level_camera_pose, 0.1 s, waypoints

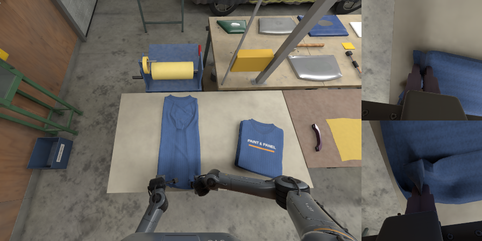R 101 961 -47, 0 100 2, -2 -2 100, 4. L -113 961 -45, 0 100 1, -3 -1 100, 9. Base. Head 0 69. Camera 980, 0 93 36, 100 0 0
R525740238500600502498498600004 L472740239500600501497499600009 B500500500 E500500

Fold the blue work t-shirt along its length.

R525738240500600501498499600000 L472738240500600500498500600007 E497500
